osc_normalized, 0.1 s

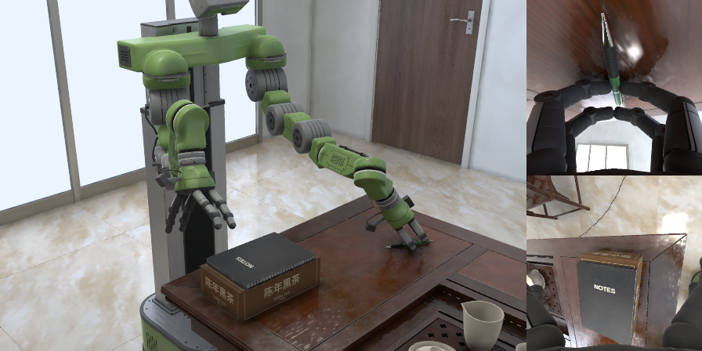R 557 -458 165, 37 -20 -91, -92 2 -38, 126, tips 18 -101 127, 18 102 129, -18 101 129, -18 -100 130. L 757 113 11, 33 47 -82, -82 57 0, 6, tips 18 12 131, 18 -10 131, -18 -7 131, -18 7 131. Camera 1508 -1163 769, -68 64 -37, 69 73 0

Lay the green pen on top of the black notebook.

[0.000, 0.000, 0.000, 0.000, 0.000, 0.000, -1.00, 0.000, 0.000, 0.000, 0.000, 0.000, 0.000, 0.000, 0.000, 0.000, 0.000, 0.000, 0.000, 0.000, 0.000, 0.000, 0.000, 0.000, 0.000, 1.00, 0.000, -0.011, -0.005, 0.000, 0.014, -0.007, 0.000, 0.016, -0.009, 0.000, -0.016, -0.009]
